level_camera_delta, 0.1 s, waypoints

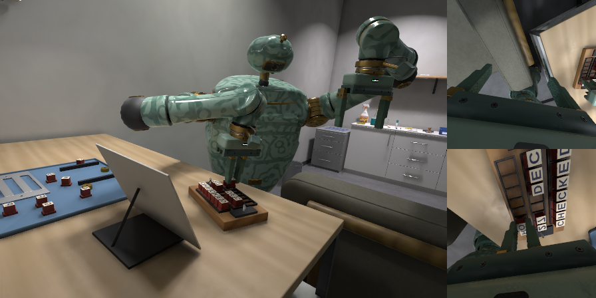R 40 241 640, -11 99 7, -88 -7 -48, 17. L 359 70 645, 0 100 0, -98 0 -19, 110. Base. Camera 301, 2 24 97, 100 -6 0

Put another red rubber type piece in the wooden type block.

R502505500500500500496 L500500500500500500500 B499500500
